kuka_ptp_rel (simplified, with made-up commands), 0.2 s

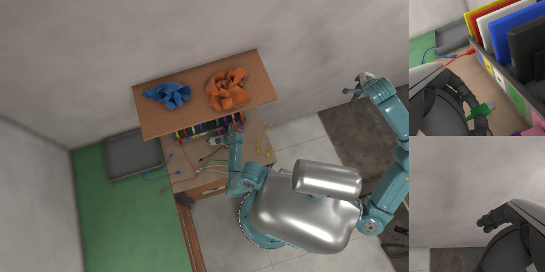R joints 136 6 -80 61 -90 102 -125, 473 -23 654, 0 0 -100, 100 0 0, 96, tips 15 -12 123, 21 106 124, 4 106 125. L joints -9 10 22 106 -33 -92 115, 263 540 36, 27 30 -92, 63 -77 -7, 4, tips 18 -34 106, 18 -59 108, 6 -45 63. Torso joints 407. Base. Camera -202 248 1653, 27 21 -94, 39 -92 -9

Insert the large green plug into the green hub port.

R: PTP_REL {A1 -0.12, A2 0.30, A3 0.01, A4 0.41, A5 0.01, A6 -0.06, A7 0.13}
L: PTP_REL {A1 2.43, A2 2.37, A3 -1.47, A4 -4.93, A5 0.97, A6 0.62, A7 2.16}
L: GRIP(0.0)
L: SET_thumb({thumb_x -0.5, thumb_y 1.5, thumb_z 1.0})
L: SET_index({index_x -0.2, index_y -1.9, index_z 1.0})
